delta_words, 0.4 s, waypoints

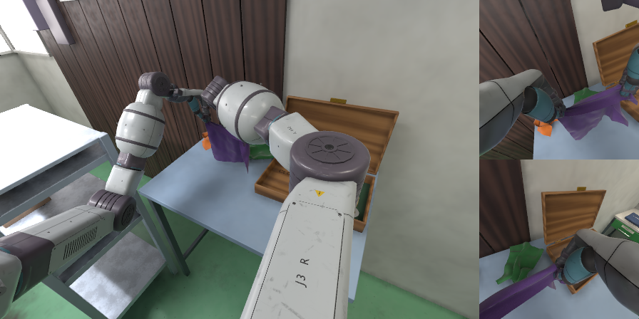R -7 475 770, -15 95 29, 98 11 15, 0, tips 21 47 154, 30 63 155, 6 60 153. L -176 436 866, 27 96 4, -52 18 -84, 0, tips 20 -52 153, 30 -61 155, 4 -58 153. Base. Camera 1554, -5 61 79, 100 8 0

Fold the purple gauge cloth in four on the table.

R right 1 down 10 away 1t505537483i498475488m501491495 L down 12t506464483i498525488m502508495 B500500500
